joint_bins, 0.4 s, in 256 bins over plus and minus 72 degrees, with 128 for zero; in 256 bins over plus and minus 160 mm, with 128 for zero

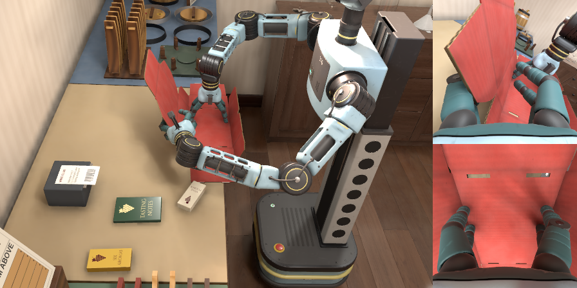R joints 81 23 -90 91 81 -87 -113, 473 -46 836, 1 0 -100, -100 -3 -1, 112, tips 19 -65 132, 19 66 131, -19 66 131, -19 -64 132. L joints 39 34 -26 77 113 -69 41, 582 120 943, 21 -95 -23, -88 -28 37, 40, tips 19 25 132, 19 -31 133, -19 -29 132, -19 24 131. Torso joints 628. Base. Camera 518 1216 1803, -5 -75 -66, -100 2 5

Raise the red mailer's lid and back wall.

128 128 128 128 128 128 128 255 128 127 128 128 128 128 128 128 128 128 127 128 128 128 127 129 129 129 128 101 128 130 127 128 128 127 128 127 127 128 130 127 128 128 128 128
